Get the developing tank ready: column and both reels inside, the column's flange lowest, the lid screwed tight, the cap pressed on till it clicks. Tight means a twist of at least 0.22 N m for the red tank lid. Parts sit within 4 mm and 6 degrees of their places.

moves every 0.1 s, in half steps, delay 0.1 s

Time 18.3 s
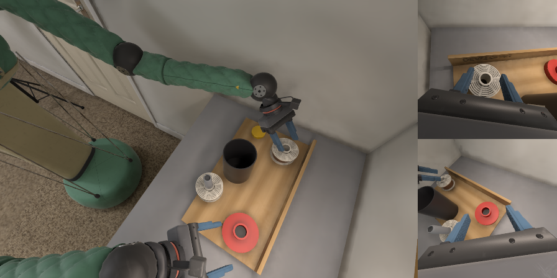C561 R499634255571568518525500403080e339634239 L557657330545567441421500439058e413623409

hold
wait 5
R498494504
hold
hold
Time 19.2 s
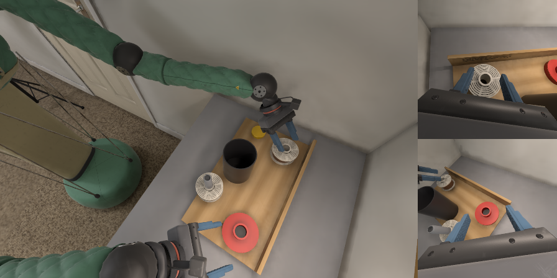C561 R499634255571568518525500403080e339634239 L557657330545567441421500439058e413623409

hold
L498512501499500498500
L498528501500500497500
L498532501
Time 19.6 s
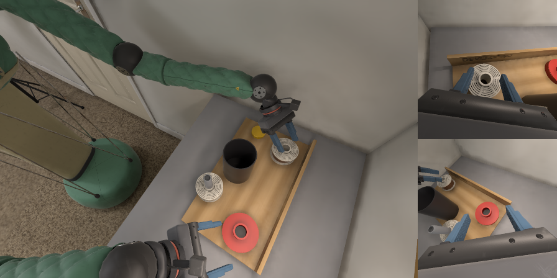C561 R499634255571568518525500403080e339634239 L557659330545567441420500439058e413623409

L498522501
L497510503
hold
hold
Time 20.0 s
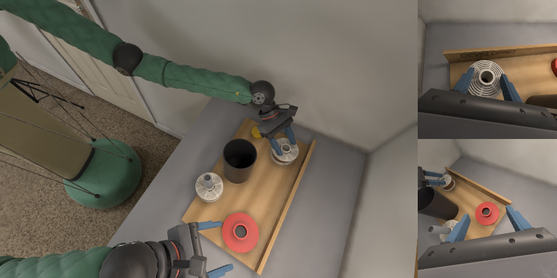C561 R499634255571568518525500403080e339634239 L557664329546567441421501439058e413623408

hold
L498494504500500500460
L497494503500500500460
L497496503500500500460
L497496503500500500463
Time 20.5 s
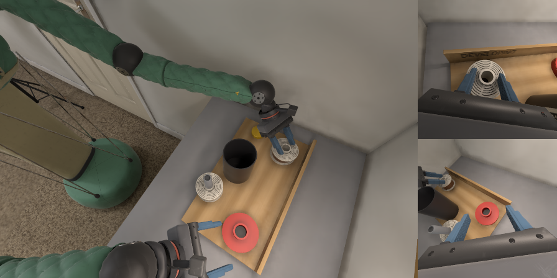C561 R499634255571568518525500403080e339634239 L557664330546567441421501439037e413623409

L497492503
L497474503
L494450502
L485422497499502498500e509482492
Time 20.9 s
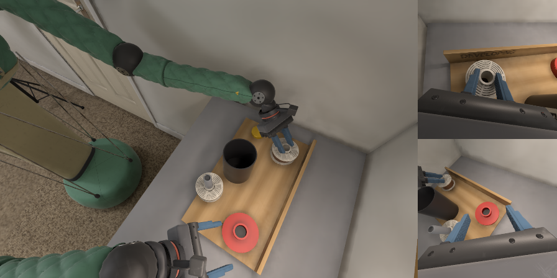C561 R499634255571568518525500403080e339634239 L557662329545567441421501439033e413623409

R497496503 L471406491497504500500e506490492
L463398484498506501500e506488492
L459398482500506500500e506488492
L458398481500506500500e508486491
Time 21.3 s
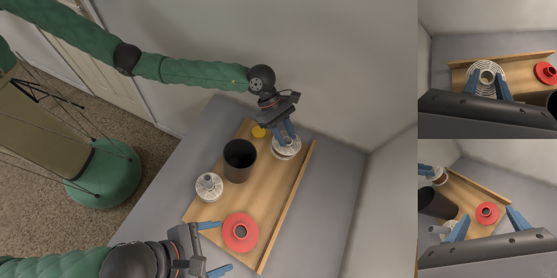C561 R499634255571568518525500403080e339634239 L553645327544567440419500441033e412625411

L456400482500506500500e509484489
L446406480500506500500e505490488
L434418472498508501500e498498486
L421446465498508501500e486514483
